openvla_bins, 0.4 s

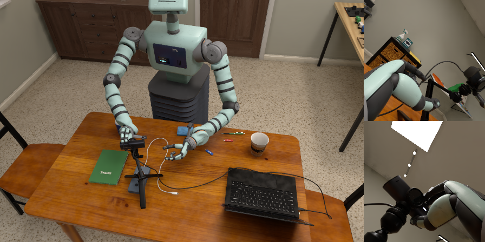R -230 95 1103, 8 68 -73, 0 -73 -68, 28, tips 13 16 104, 17 57 105, 4 57 105. L -69 142 1186, -98 9 -18, -19 -66 73, 30, tips 13 -10 104, 13 -68 105, 5 -37 62. Base. Camera 1151, -4 -72 -69

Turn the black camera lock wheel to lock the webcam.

128 128 129 131 128 128 42 128 128 128 128 128 128 128 128 128 128 128 128 128 128 128 95 128 128 128 128 128 128 128 128 128 128 128 128
